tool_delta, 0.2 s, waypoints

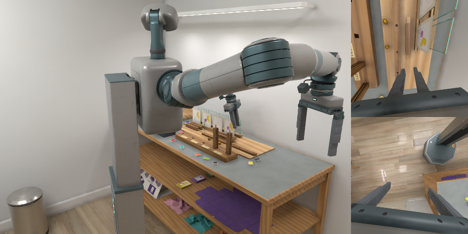R 448 375 887, 0 100 0, -31 0 95, 128. L 389 632 1829, 22 97 -2, 68 -14 72, 28. Base. Camera 774, -1 30 96, 100 2 0

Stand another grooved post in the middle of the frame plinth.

R500500500499500500500 L528501573517519518500 B500500500
